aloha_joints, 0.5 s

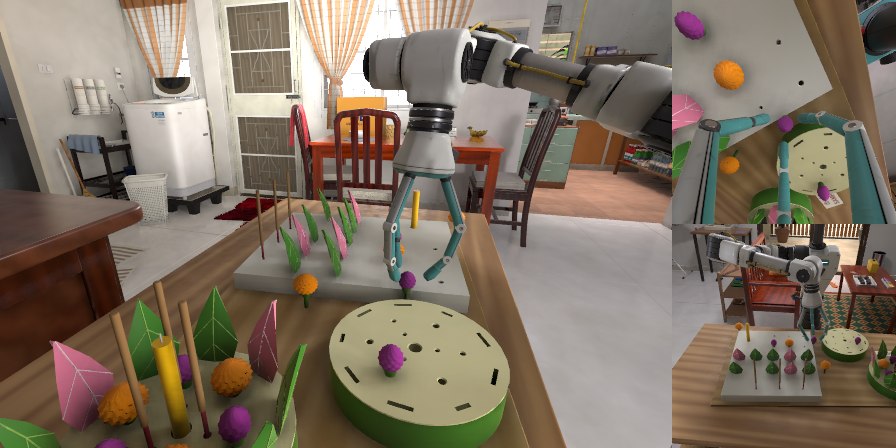R joints 125 37 -106 112 -76 74 131, 493 -32 859, 7 12 -99, -51 86 7, 48, tips 0 -31 200, 27 15 200, -26 15 200. Torso joints 188. Camera 490 442 1105, 22 -91 -35, -97 -23 0
[2.185, 0.650, -1.843, 1.955, -1.321, 1.295, 2.292, 0.28, 0.000, -0.031, 0.200, 0.027, 0.015, 0.200, -0.026, 0.015, 0.200, 0.188]

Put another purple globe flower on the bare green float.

[2.173, 0.647, -1.850, 1.961, -1.336, 1.282, 2.301, 0.21, 0.000, -0.025, 0.200, 0.022, 0.012, 0.200, -0.022, 0.012, 0.200, 0.188]
